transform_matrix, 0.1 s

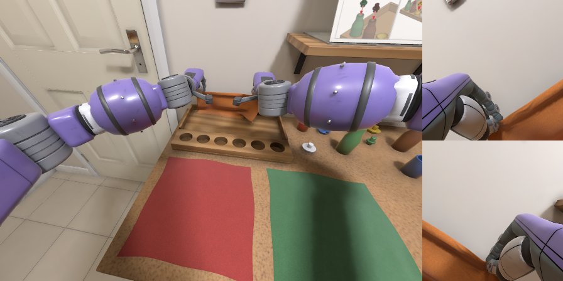R 751 -77 119, 63 -2 -78, 78 -3 63, 0, tips 14 47 122, 18 56 126, 4 54 124, -12 50 122. L 757 127 120, 63 -2 -77, -77 2 -63, 0, tips 15 -48 121, 24 -54 125, 5 -56 124, -12 -51 122. Base. Head 8 42. Camera 213 12 361, 74 10 -67, 14 -99 0
right matrix: 0.030 0.779 0.626 0.751 1.000 -0.026 -0.016 -0.077 0.004 0.627 -0.779 0.119; gripper: 0.000; thumb: 0.014 0.047 0.122; index: 0.018 0.056 0.126; middle: 0.004 0.054 0.124; ring: -0.012 0.050 0.122
left matrix: -0.030 -0.773 0.634 0.757 -1.000 0.019 -0.025 0.127 0.007 -0.634 -0.773 0.120; gripper: 0.000; thumb: 0.015 -0.048 0.121; index: 0.024 -0.054 0.125; middle: 0.005 -0.056 0.124; ring: -0.012 -0.051 0.122
base: 0.000 0.000 0.000
head: 0.139 0.734

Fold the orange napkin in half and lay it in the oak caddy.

right matrix: 0.031 0.779 0.627 0.750 1.000 -0.026 -0.017 -0.078 0.003 0.627 -0.779 0.120; thumb: 0.019 0.070 0.109; index: 0.020 0.037 0.117; middle: 0.005 0.048 0.121
left matrix: -0.030 -0.772 0.634 0.756 -1.000 0.019 -0.024 0.128 0.007 -0.635 -0.773 0.121; thumb: 0.018 -0.070 0.109; index: 0.020 -0.038 0.117; middle: 0.005 -0.048 0.120
